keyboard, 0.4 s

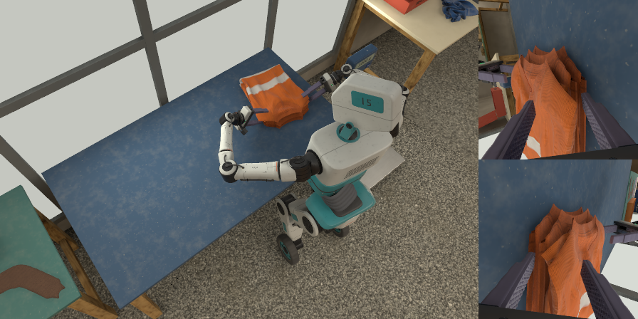R 420 1625 1318, -79 50 -35, -47 -87 -17, 70. L 169 1624 1186, 73 50 46, -40 87 -30, 70. Base. Camera 1684, 2 87 49, 100 -3 0

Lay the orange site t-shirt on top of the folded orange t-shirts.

R> a4 s2 L> d5 w2
